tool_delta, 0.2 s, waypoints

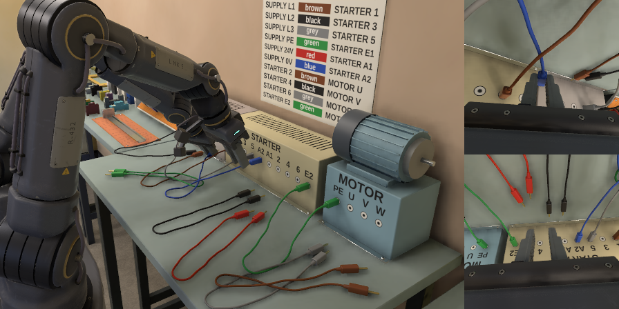R 16 387 884, 38 89 26, -57 0 82, 21. L -64 470 1134, 32 77 54, -86 0 51, 12. Base. Camera 526, 0 39 92, 100 0 0

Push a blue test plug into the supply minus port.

R500500500 L491508456512500514488 B500500500
